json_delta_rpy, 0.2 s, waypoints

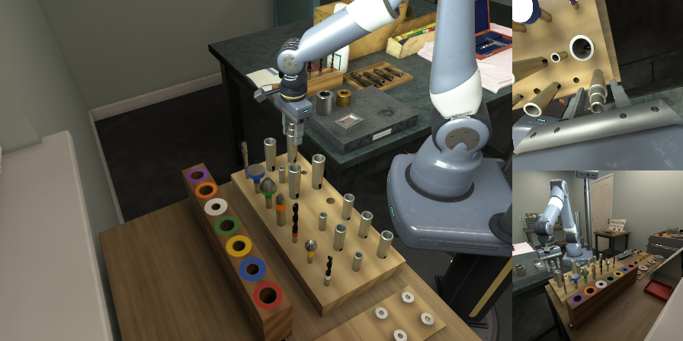R 442 -61 920, 0 1 -100, 58 -81 0, 47. Base. Camera 387 722 1506, 15 -73 -67, -99 -15 -6

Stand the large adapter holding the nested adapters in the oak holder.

{"arm": {"position": {"x": -0.3, "y": -0.4, "z": 0.6}, "grip": 0.19}, "base": {"forward": 0.1, "left": 0.2, "turn_left": 0.0}}
